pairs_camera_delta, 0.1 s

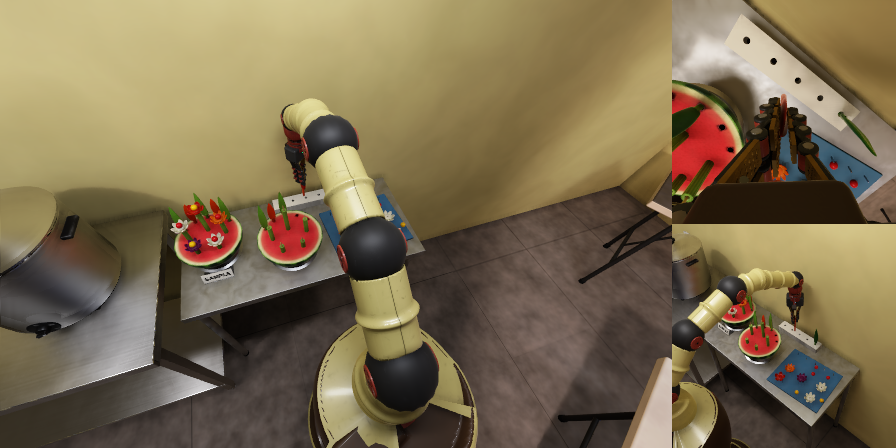R -139 -183 1121, -1 58 81, 54 -68 49, 7. Camera 982, 0 -59 -81

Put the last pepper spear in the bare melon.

position x=-1 y=+4 z=-18 rotation rx=-0.6 ry=+11.0 rz=+14.9 grip=-6
